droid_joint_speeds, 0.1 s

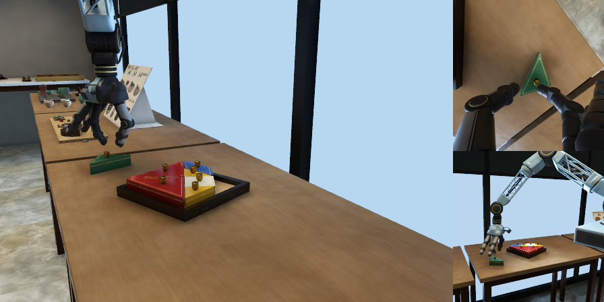R joints -8 52 25 97 -33 38 -59, 689 304 95, 0 0 -100, -34 94 0, 34, tips 0 -30 175, 30 124 157, 0 27 178, -30 125 157. Torso joints 617. Camera 121 -668 346, 71 65 -26, 68 -74 0

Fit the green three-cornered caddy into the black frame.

[-0.08, 0.04, -0.02, -0.03, -0.01, -0.02, 0.07, 0.78, 0.000, 0.000, 0.000, 0.000, 0.000, 0.000, 0.000, 0.000, 0.000, 0.000, 0.000, 0.000, 0.000]
